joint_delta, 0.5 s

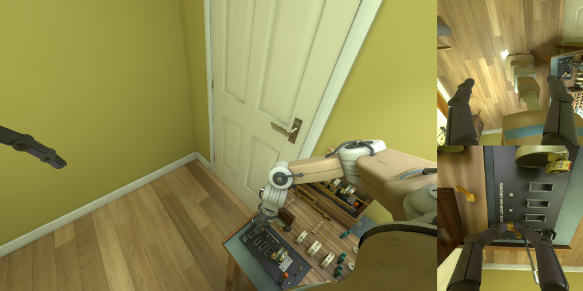R joints 48 52 -90 92 -56 -26 23, 284 -360 25, 0 0 -100, -16 99 0, 7, tips 0 -12 145, 0 11 146. L joints 148 3 -133 81 -66 63 -112, 400 160 530, 0 0 -100, 0 -100 0, 126, tips 0 75 146, 0 -74 147. Torso joints 668. Base. Head -30 40. Camera 89 -44 739, 66 -38 -65, -50 -87 0

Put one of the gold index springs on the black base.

R496497499493506500495493t500511495i500483492 L500499500499500500500500 B500500500 E501500
